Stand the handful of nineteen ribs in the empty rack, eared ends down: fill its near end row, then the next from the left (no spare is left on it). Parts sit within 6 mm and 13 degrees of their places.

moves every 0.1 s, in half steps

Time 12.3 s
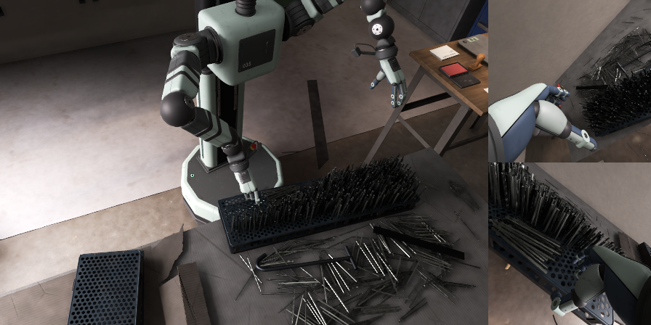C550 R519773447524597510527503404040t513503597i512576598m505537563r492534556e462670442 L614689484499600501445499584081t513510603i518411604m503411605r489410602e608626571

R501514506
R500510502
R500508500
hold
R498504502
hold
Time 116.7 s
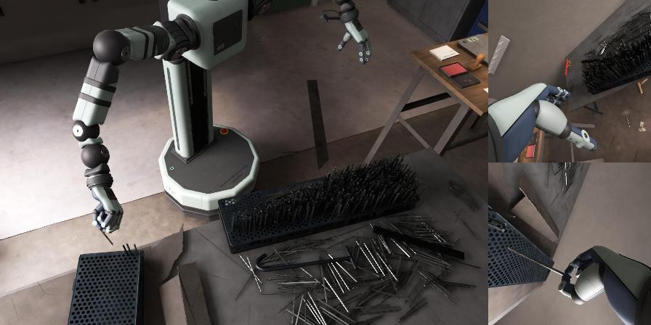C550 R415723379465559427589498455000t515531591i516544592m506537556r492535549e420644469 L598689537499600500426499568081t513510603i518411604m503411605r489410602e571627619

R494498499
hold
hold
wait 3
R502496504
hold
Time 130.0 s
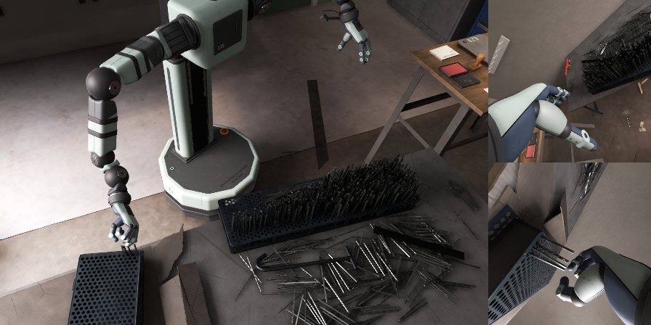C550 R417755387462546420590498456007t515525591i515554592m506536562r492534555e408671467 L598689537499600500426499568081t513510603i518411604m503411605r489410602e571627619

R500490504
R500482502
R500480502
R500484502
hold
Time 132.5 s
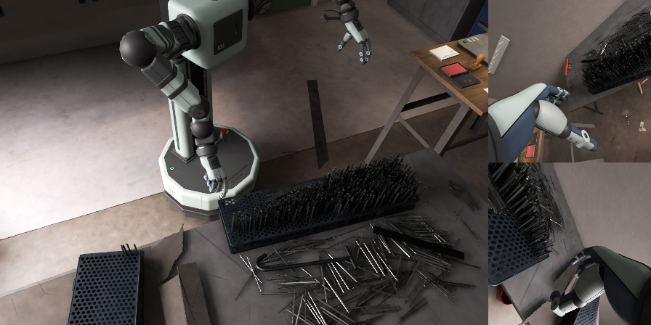C550 R488742430488597478554488417040t513503598i512575599m506536562r492534555e437642466 L599689537499600500426499568081t513510603i518411604m503411605r489410602e571627619

R589498553523518474500
R589500551523518474500e564506498
R588512549525518474500e561516496
R582526546525518474500e559528492
R575548539522518476500e557544488
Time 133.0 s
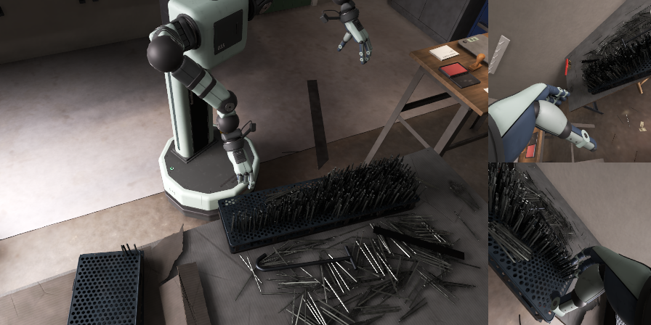C550 R512746443509600499537496407040t513503598i512575599m506536562r492534555e454644465 L599689537499600500426499568081t513510603i518411604m503411605r489410602e571627619

R563568532520516476500
R548578523518512480500
R531570515514510483500
R515550508507506489500
R508528505505504494500
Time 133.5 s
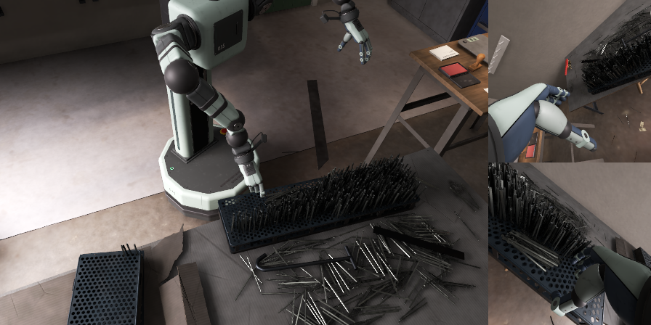C550 R522763447523597510528503404040t513503597i512575599m506536562r492534555e463659461 L599689537499600500426499568081t513510603i518411604m503411605r489410602e571627619

R504514502
R502508502500500498500
R500504500500500498500
hold
hold
hold
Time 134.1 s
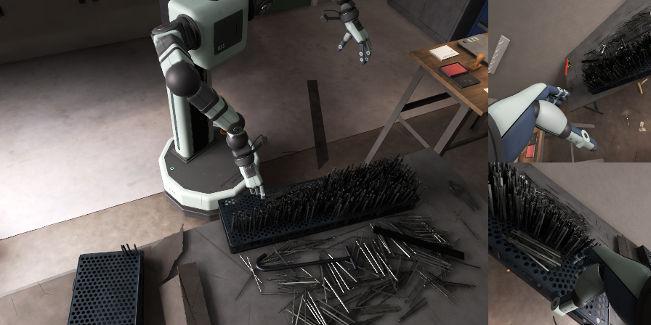C550 R523765448524596511528504404040t513503597i512575599m506536562r492534555e464661461 L599689537499600500426499568081t513510603i518411604m503411605r489410602e571627619

R500498502
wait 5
R498500500
hold
hold
hold
R507506511
R516512522
R523518530500502500500
R527520533
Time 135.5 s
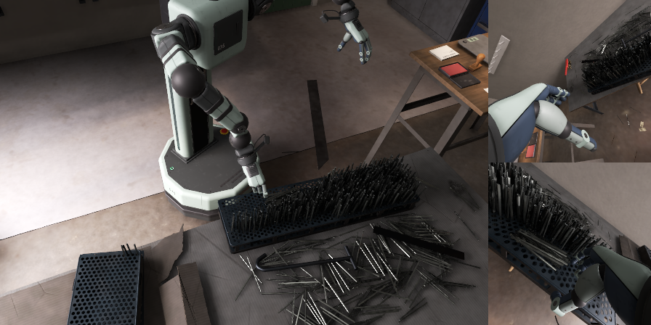C550 R526768451524596510527504404040t513503597i512575599m506536562r492534555e469663462 L599689537499600500426499568081t513510603i518411604m503411605r489410602e571627619

R523520530
R514516521
R507512511
R502510504
hold
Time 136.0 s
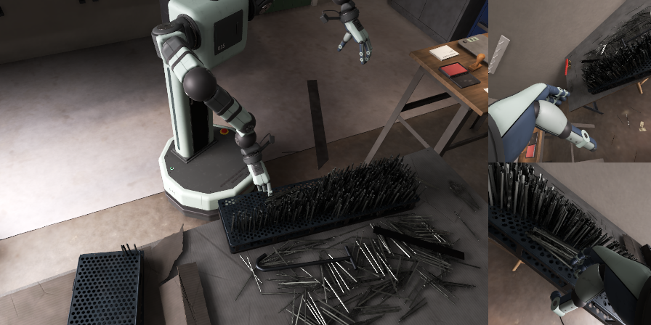C550 R530772456524596510527504404040t513503597i512575599m506536562r492534555e475667464 L599689537499600500426499568081t513510603i518411604m503411605r489410602e571627619

hold
hold
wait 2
R500504502
R502510502500502500500
R502510504
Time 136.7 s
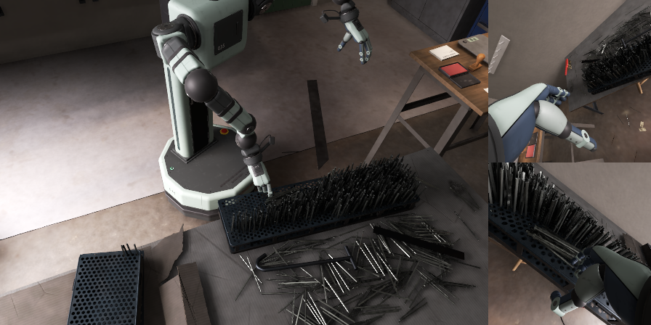C550 R530774456524596510526504404040t513503597i512575599m506536562r492534555e476668464 L599689537499600500426499568081t513510603i518411604m503411605r489410602e571627619

R500506504500502500500
R498502504500504500500
R497500506
R499498506500504500500
R499498506498504500500
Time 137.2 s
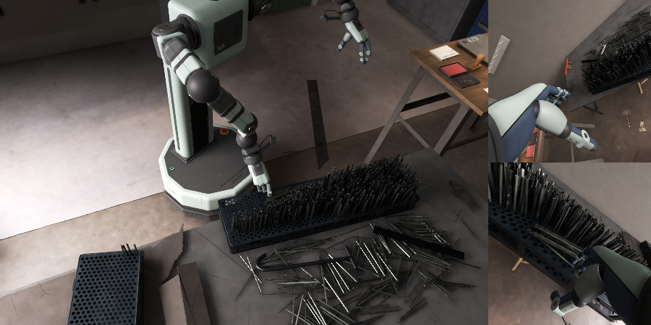C550 R530774457524597510523504403040t513503597i512575599m506536562r492534555e477669464 L599689537499600500426499568081t513510603i518411604m503411605r489410602e571627619

R499498506498506500500
R499500510500508500500
R499500512500510500500
R499500512500510500500
R501498510500508500500
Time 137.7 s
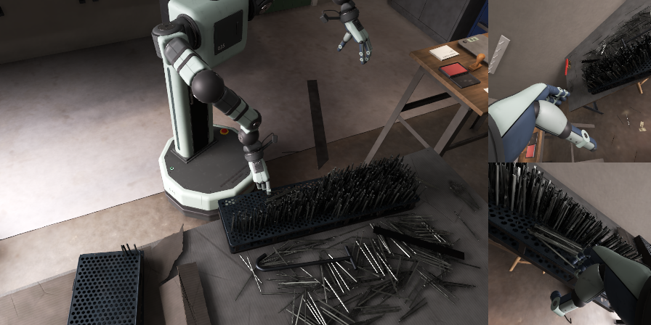C550 R530774459525597507516503401040t513503597i513576599m506536562r492534555e480670466 L599689537499600500426499568081t513510603i518411604m503411605r489410602e571627619

R499494506500508500500t500502498i500498498
R498488504t500505494i500495494
R494484499t500509493i500492493
R491486493500502496500t501510495i501491495
R487492489501504494500t501511498i501490498
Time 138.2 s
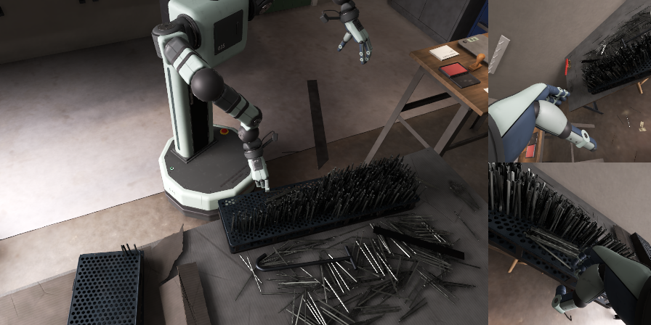C550 R529772459527596507512503401026t513512591i513566592m506536562r492534555e480669466 L599689537499600500426499568081t513510603i518411604m503411605r489410602e571627619

R487498487499504492500t501511499i501490499
R489500487499504492500t501510500i501489500
R489502489499504492500i501494500
R489502489499504492500i501495500e477512488
R489504489499504490500t500504500i500496500e477510490
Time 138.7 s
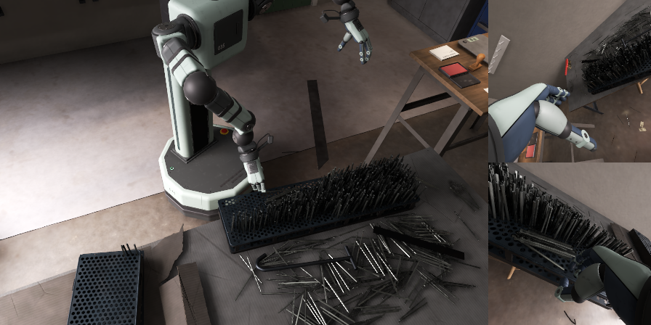C550 R527772455534594504509501400009t514524591i515555592m506536562r492534555e475670463 L599689537499600500426499568081t513510603i518411604m503411605r489410602e571627619

R489504487499504490500t499497499i500497499e481510490
R489504487499504492500t500503498i501491497m500500499r500500498
R489502489499504492500t500499500i500499500m499500500r500499500
R491502489499502492500t501503500r500500501
R493502491501502492500t501501500i500500501m500500501r500500501
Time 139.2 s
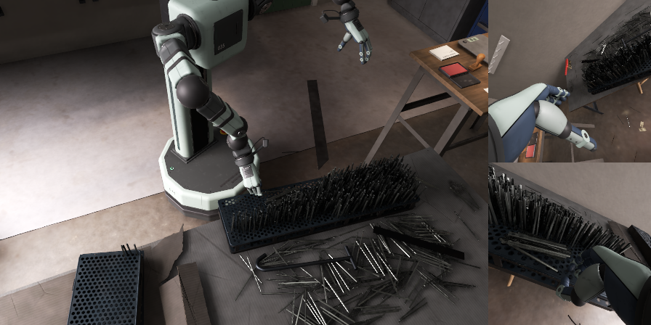C550 R525773452541591503506500400006t514525590i515551591m505536562r492533555e470671461 L599689537499600500426499568081t513510603i518411604m503411605r489410602e571627619

Rt501507497i501493497m500500498r500501498
R496500498t500501500i500501500m500500501r500500499
Rr500500501
Ri499505502r500500501
Rr500500501
